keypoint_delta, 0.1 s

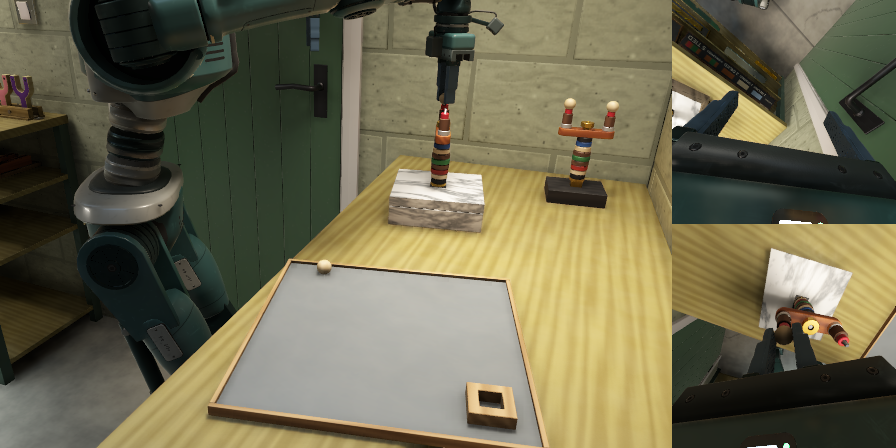R 222 201 1108, 0 100 0, 26 0 -96, 22. L -55 131 1394, 0 100 0, -12 0 99, 110. Base. Camera 436, 0 40 92, 100 -1 0

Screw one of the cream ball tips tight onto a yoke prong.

R500500500515500479484500521 L500500500 B500500500
